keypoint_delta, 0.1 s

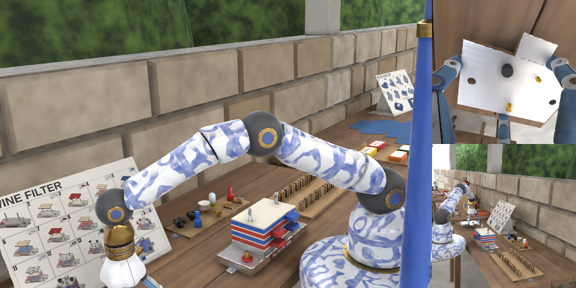R -217 581 742, -1 100 1, 64 1 -77, 124, tips 0 -71 148, 62 35 147, -60 34 147. Base. Camera 630, -1 28 96, 100 5 0

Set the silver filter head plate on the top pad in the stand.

R533465535531501500473498496t500548497i438465485m561466485 B500500500
